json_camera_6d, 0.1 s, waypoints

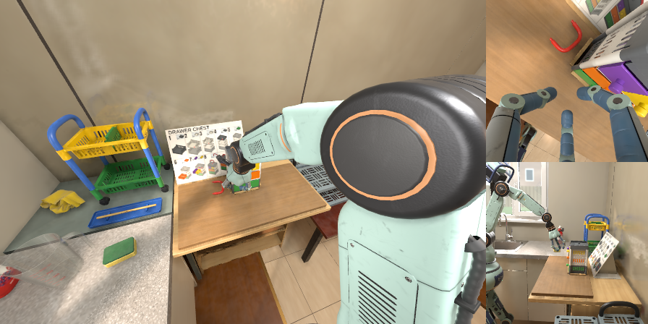R -29 91 677, -15 49 86, 88 -33 35, 34, tips 0 -25 146, 22 12 146, -22 13 146. Base. Camera 653, 0 -79 -61
{"arm": {"position": [-0.029, 0.091, 0.677], "rotation": [-0.453, -0.807, 0.379, 0.878, -0.331, 0.345], "gripper": 0.034, "thumb": [0.000, -0.025, 0.146], "index": [0.022, 0.012, 0.146], "middle": [-0.022, 0.013, 0.146]}, "base": [0.000, 0.000, 0.000]}

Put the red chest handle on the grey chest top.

{"arm": {"position": [-0.039, 0.102, 0.678], "rotation": [-0.496, -0.750, 0.437, 0.859, -0.351, 0.373], "gripper": 0.033, "thumb": [0.000, -0.025, 0.146], "index": [0.022, 0.012, 0.146], "middle": [-0.022, 0.013, 0.146]}, "base": [0.000, 0.001, -0.001]}
